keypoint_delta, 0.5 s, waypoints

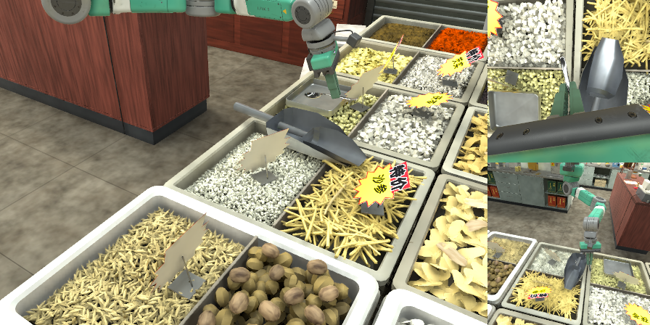R 238 480 1021, 35 94 -5, -31 7 -95, 5. Base. Camera 596, 0 57 82, 100 0 0

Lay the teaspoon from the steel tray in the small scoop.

R498523431501500469491501486 B500500500
